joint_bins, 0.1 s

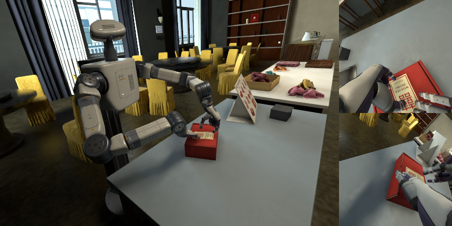R joints 46 36 -54 97 78 -73 -41, 506 -98 69, 0 -5 -100, 7 100 -5, 31, tips 56 104 74, 27 143 97, 3 155 100, -17 145 97, -40 123 85. L joints 75 15 -79 77 59 -92 74, 598 33 127, -37 -7 -93, -89 -26 37, 37, tips 15 -11 124, 15 -83 125, 6 -43 74, -10 -40 66, -22 -39 59. Torso joints 693. Base. Camera 787 -788 597, -41 82 -40, 91 42 -8

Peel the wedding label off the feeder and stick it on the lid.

128 128 128 127 128 128 128 42 128 128 128 128 128 128 128 127 129 128 128 128 128 128 128 129 127 128 124 128 129 126 100 128 128 128 128 128 128 128 128 128 128 128 128 128 128 128 128 128 128 128
